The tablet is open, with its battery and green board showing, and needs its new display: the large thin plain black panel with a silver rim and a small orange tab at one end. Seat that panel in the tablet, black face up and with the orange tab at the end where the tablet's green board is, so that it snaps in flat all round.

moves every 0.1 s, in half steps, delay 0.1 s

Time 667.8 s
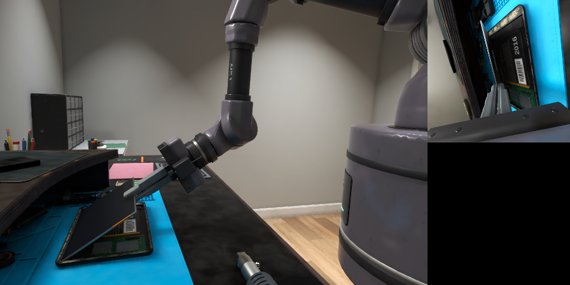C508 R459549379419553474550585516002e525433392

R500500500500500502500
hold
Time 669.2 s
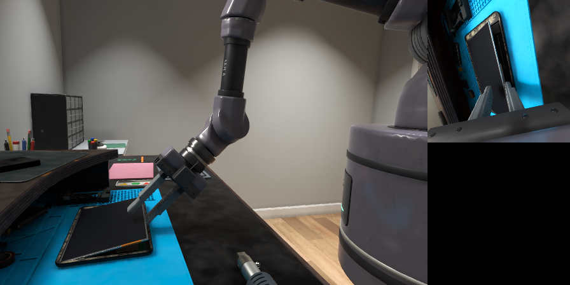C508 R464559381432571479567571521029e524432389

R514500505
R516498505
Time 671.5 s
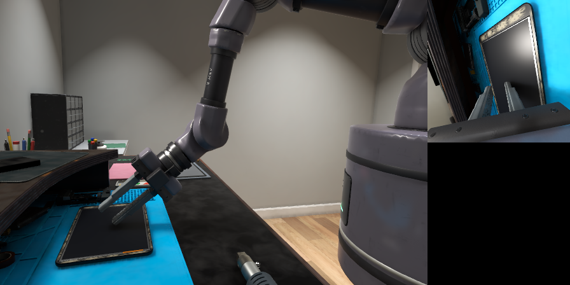C508 R449557381426563477560578519029e522438389

R581448525498498506540
R590454528498498506540
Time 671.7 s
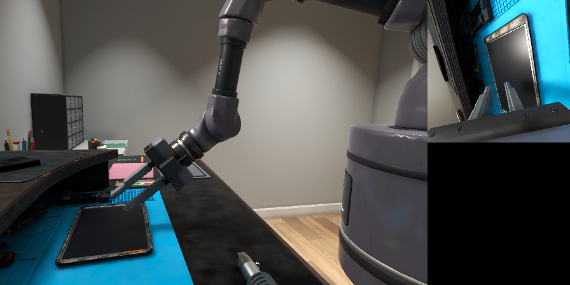C508 R456550383424561477558579518032e526431391

R589460526498500504540
R577466521498500504538
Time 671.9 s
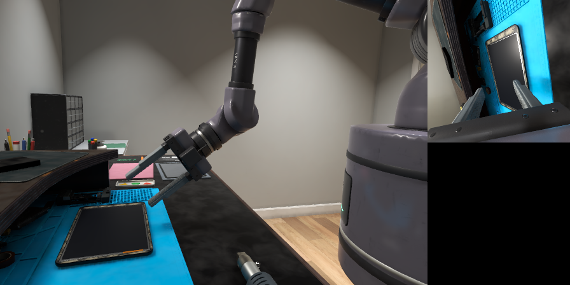C508 R466545387423559476556581518072e531426396

R553476513
R524490505
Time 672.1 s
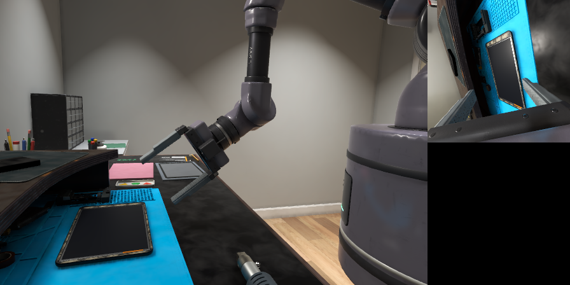C508 R474541389422558477555582518110e536422400

R504498500498498500500
hold
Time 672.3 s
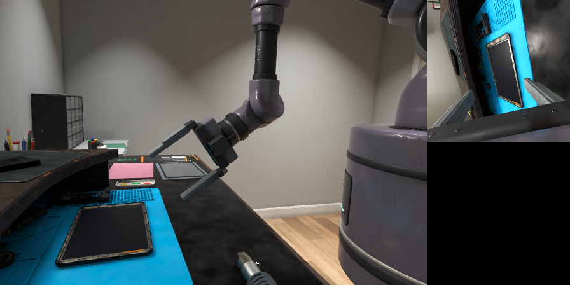C508 R477540390422558476555582517110e538421401

hold
hold
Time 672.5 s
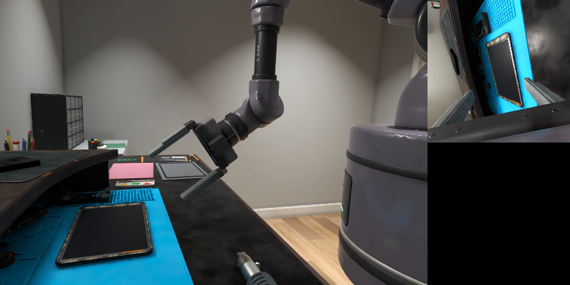C508 R477540390422557475555582517110e538421402

hold
hold
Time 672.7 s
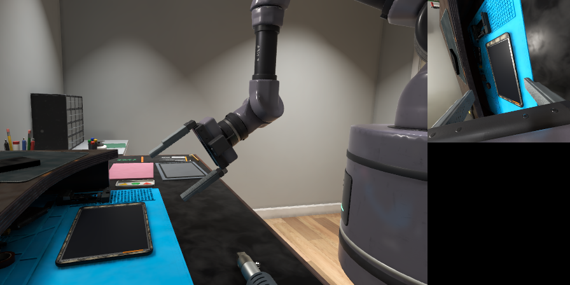C508 R477540390422557475555582517110e538421402

hold
hold
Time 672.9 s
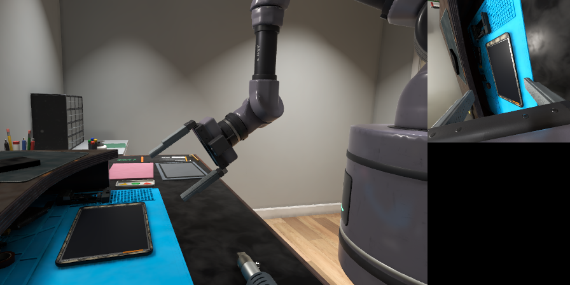C508 R477540390422557475555582517110e538421402

hold
hold
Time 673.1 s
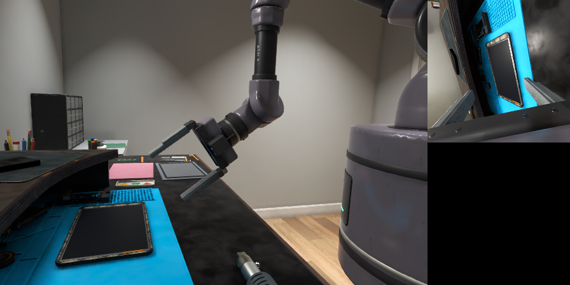C508 R477540390422557475555582517110e538421402

hold
hold
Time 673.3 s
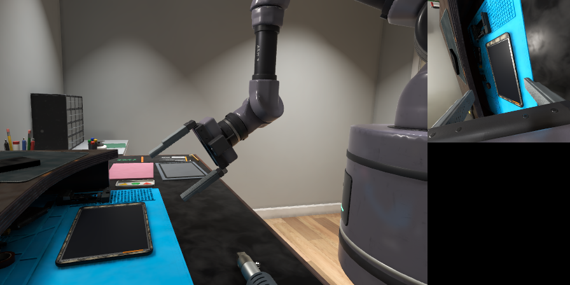C508 R477540390422557475555582517110e538421402

done
